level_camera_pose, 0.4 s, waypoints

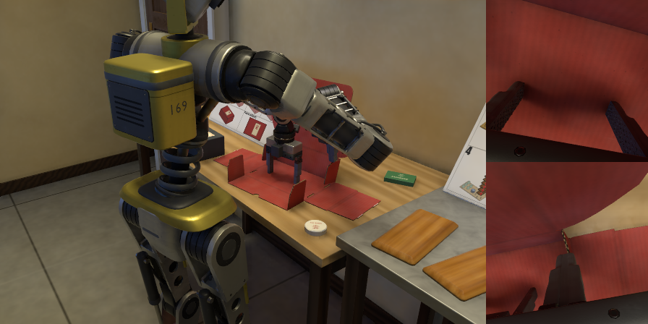R 269 565 1249, 17 97 17, 72 0 -69, 0. L 123 646 1298, 0 100 0, 72 0 -70, 100. Base. Camera 1461, -1 42 91, 100 1 0
R567641562517597517572500431000 L531662575500600500572500430100 B500500500

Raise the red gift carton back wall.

R566644560516597516572500431000 L531664575500600500572500431100
